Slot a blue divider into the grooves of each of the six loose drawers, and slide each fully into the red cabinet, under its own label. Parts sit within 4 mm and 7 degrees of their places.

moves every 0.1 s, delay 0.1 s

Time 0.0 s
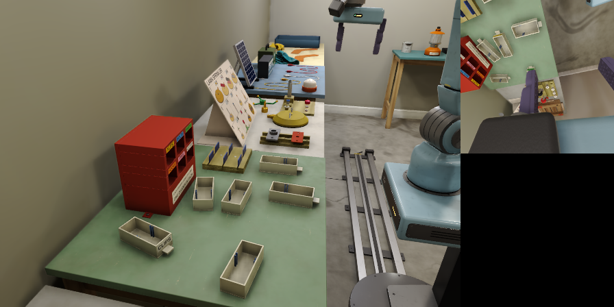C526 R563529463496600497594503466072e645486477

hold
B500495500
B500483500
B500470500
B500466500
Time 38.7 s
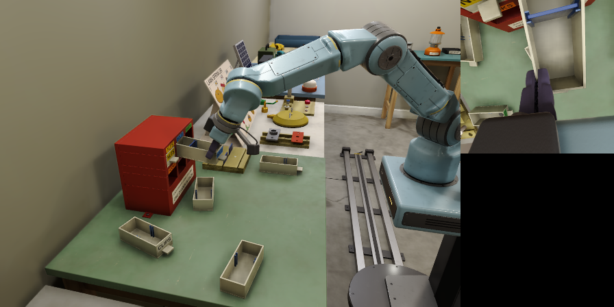C526 R482592449458590513531501595002e581528457

R496498503499498498500
R496499504499497499500
R496499503500498499500
R496499502500499499500
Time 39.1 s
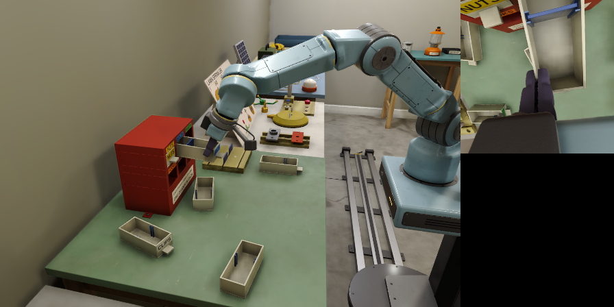C526 R480591451460591511527501596002e579529460

R496500502500499499500
R496500502
R496500502500499500500
R495500502500499499510
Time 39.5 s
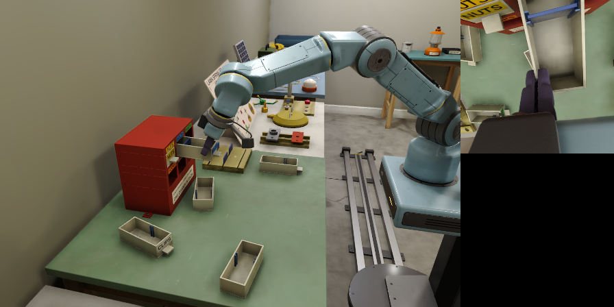C526 R478591452461591510526500597002e577530461

R496500502500499499508
R497500501
hold
hold
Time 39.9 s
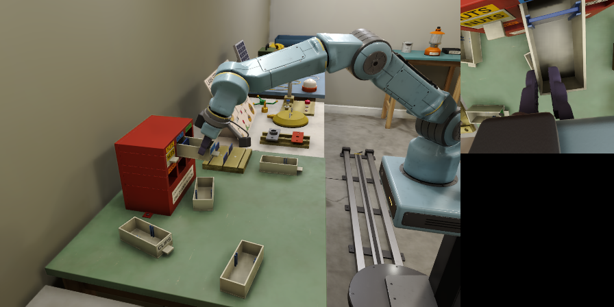C526 R477591452461592510525500597014e576532461

hold
hold
R500497499
R500493499
R504488499
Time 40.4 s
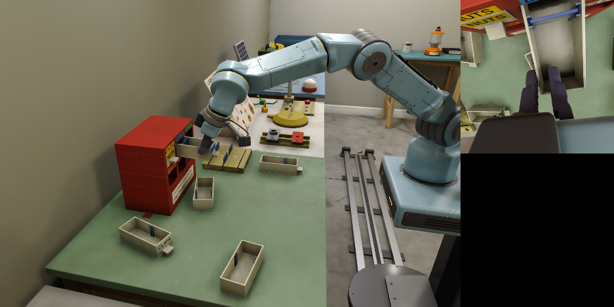C526 R477590452461592510525500597014e576532461

R510486499
R519490501500500501500
R525497503500500502500
R521505504
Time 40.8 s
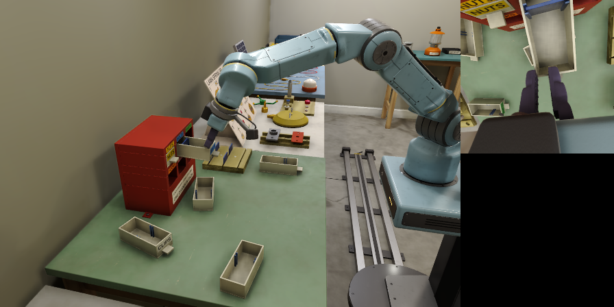C526 R484586452460591510525501597014e583523461

R511511505500500501500
R499513506501500501500
R489509506501500502500
R478504507501500504500
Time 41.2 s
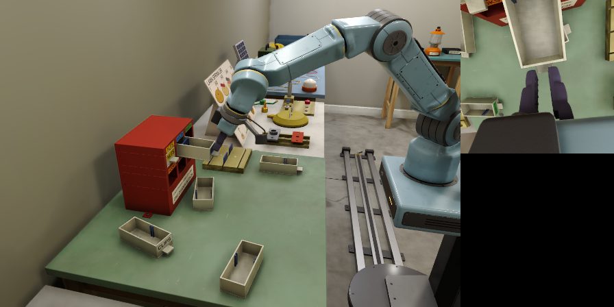C526 R485590455458590511525500597014e584522461

R470501508501500505500
R466501509501500506500
R467499509502500508500
R471499507502500508500
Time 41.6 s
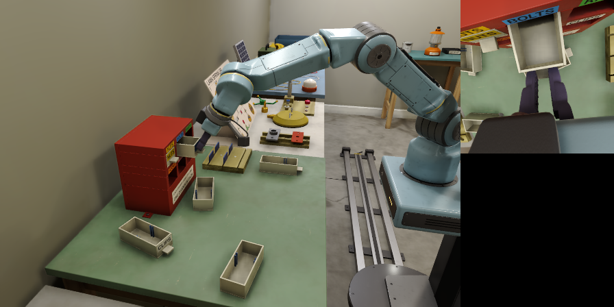C526 R472590458450586513525500597014e577530462

R475500506501500506500
R483500504501500504500
R490500502
R495500501500500501500
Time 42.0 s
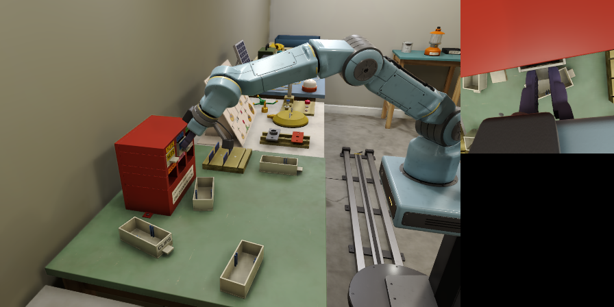C526 R464590460445582514525500597014e572536463

R497500502
hold
hold
R500501499
hold
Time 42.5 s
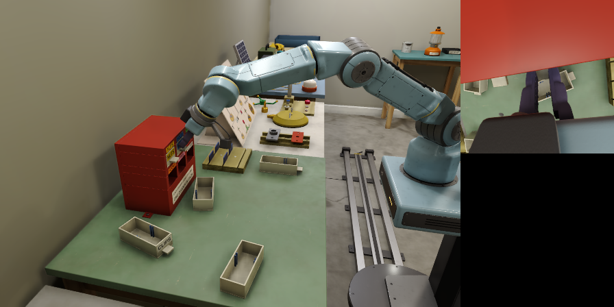C526 R463590461444582514525501597014e572537464

hold
hold
R504500499
R511500499500499500500
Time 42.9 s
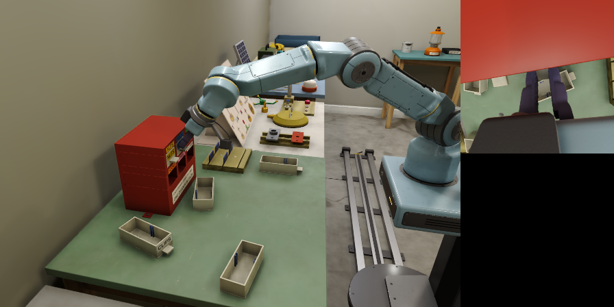C526 R464590460444582514525501597014e572536463

R520501502501496498500
R527503509502491495500
R527508524504482492500
R524513539505474489500
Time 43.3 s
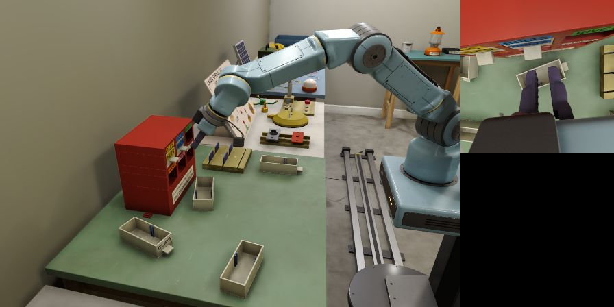C526 R474592465448585509510496599014e578525469

R521516546505470488500
R519517548504468489500
R518516549503466491500
R518517549502466492500
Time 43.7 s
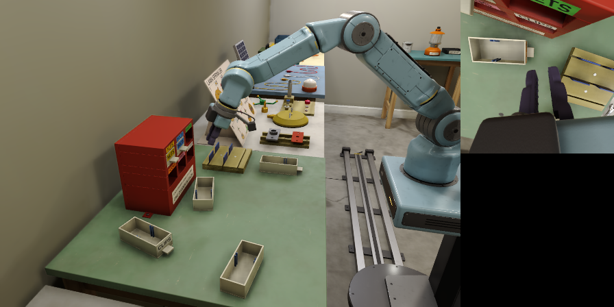C526 R483599486462592493462492592014e578522494

R518517548500466493500
R518516547499466495500
R518517550498465496500
R518517548496466498500
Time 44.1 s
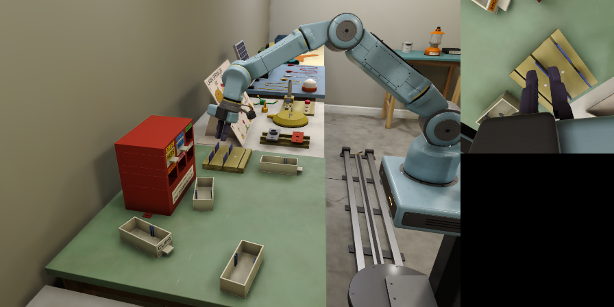C526 R491606507478595476421497561014e578528519

R516518544495469499500
R513518536496474500500
R509517524497482500500
R504514512498491500500
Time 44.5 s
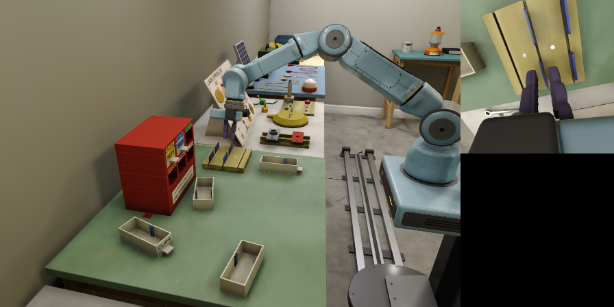C526 R497614522490593464404500527014e578538535

R501510504
R500506500
hold
hold
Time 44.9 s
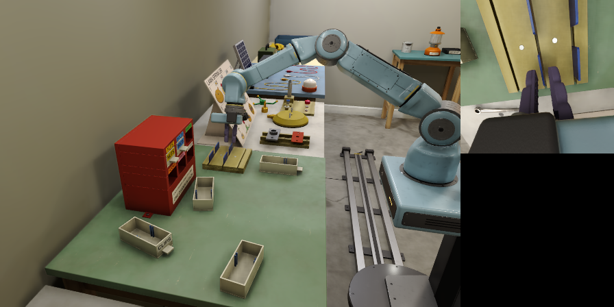C526 R497617523491593463403500525014e577540536

R500501500
R500504500
R499507501
R499510501
R499511500
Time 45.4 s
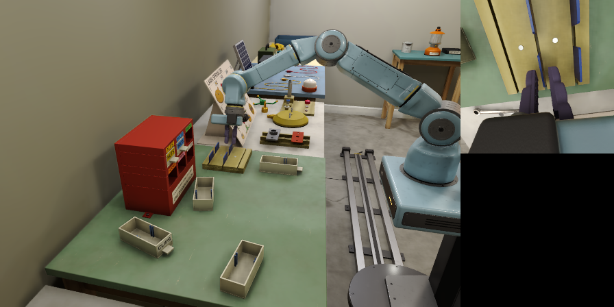C526 R497619524491593463403500525014e577542536

R499510500
R499507500500500501486
R500504500
R500502500500500500500
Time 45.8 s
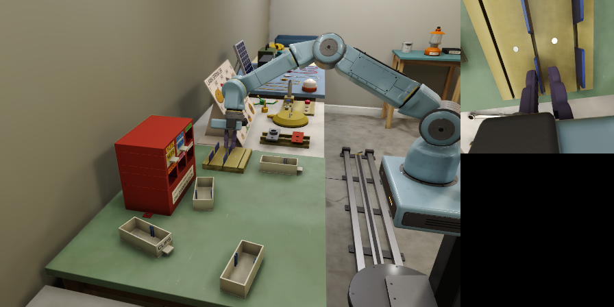C526 R497623524490593463403500525007e576543537

hold
hold
R500499500
R501494500
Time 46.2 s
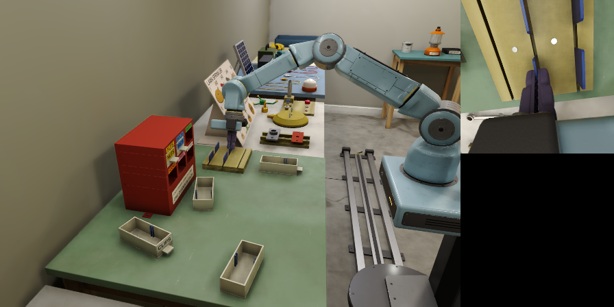C526 R496623524490593463403500525002e576543537

R502484499
R506476496
R517477490
R529482483
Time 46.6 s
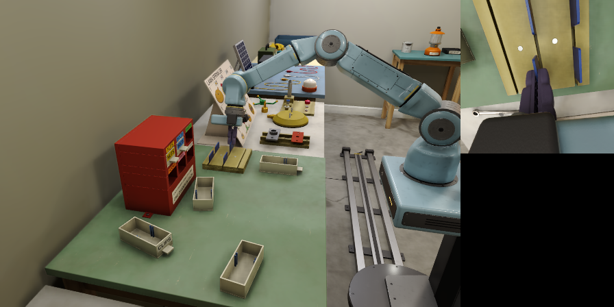C526 R498616522490593464403500525001e580536536

R541489476
R550496470
R553500469500499500500
R553500470
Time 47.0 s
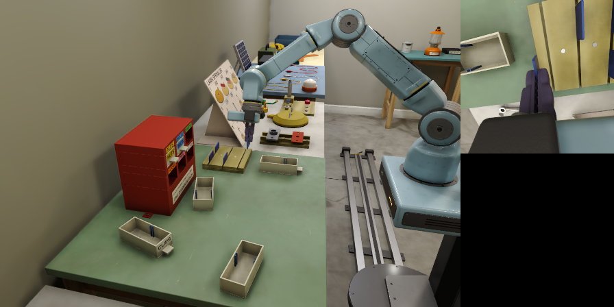C526 R517612511490593464403499525001e592520534

R550501471
R545503474
R530505482
R518507490
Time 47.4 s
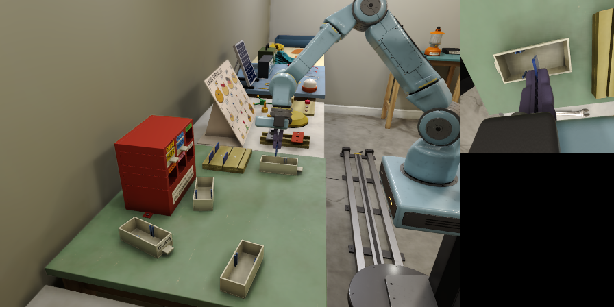C526 R537613499490593464403499524001e601511530

R508506496
R502503499
hold
hold
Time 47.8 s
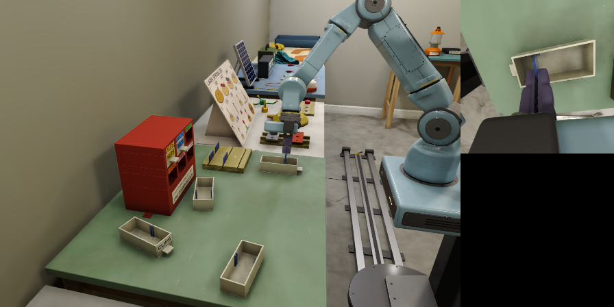C526 R541615498491593464403500524001e602511530

R499500500
hold
hold
R500501500
R500503501
